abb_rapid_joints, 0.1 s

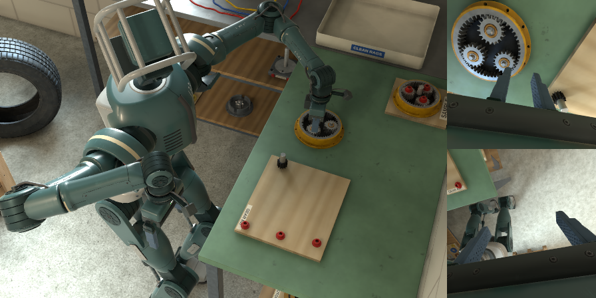R joints 17 118 16 126 -48 99 -140, 260 -325 335, 0 0 -100, 0 -100 0, 110. L joints 91 70 -97 109 -92 85 -130, 419 345 101, 0 1 -100, 19 -98 -1, 34. Torso joints 411. Base. Camera 730 -944 1500, -29 58 -76, 90 43 -2
T_ROB_R: MoveAbsJ [17.5,117.6,15.9,126.5,-47.7,99.0,-140.5], vmax, fine, tool0;
T_ROB_R: g_MoveTo 110.0;
T_ROB_L: MoveAbsJ [91.4,70.2,-96.6,108.8,-91.5,85.1,-130.3], vmax, fine, tool0;
T_ROB_L: g_MoveTo 33.9;
Set_torso [411.0];
Set_base [0.0,0.0,0.0];

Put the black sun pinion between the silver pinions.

T_ROB_R: MoveAbsJ [17.5,117.6,15.9,126.4,-47.6,99.0,-140.5], vmax, fine, tool0;
T_ROB_L: MoveAbsJ [93.1,67.2,-98.7,116.1,-91.4,84.4,-120.0], vmax, fine, tool0;
Set_base [0.0,0.2,0.0];
